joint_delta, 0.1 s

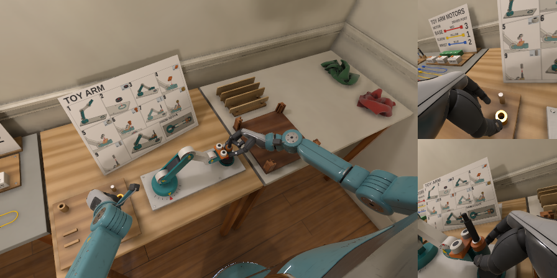R joints 22 18 -23 68 88 -36 -4, 532 -95 73, 1 87 -49, 100 -1 0, 11, tips 16 28 124, 15 63 125, 7 45 63. L joints 34 49 -57 90 12 -50 108, 539 327 57, 29 -31 -90, -72 -70 1, 22, tips 15 -22 125, 15 -73 126, 6 -43 74. Torso joints 381. Base. Camera 181 235 771, 49 -33 -81, -47 -88 7

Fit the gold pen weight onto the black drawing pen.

R500500499501499500502489t502514496i502488496m500500500 L507468481451477522515501t500499500i500500500m500500500 B500500500
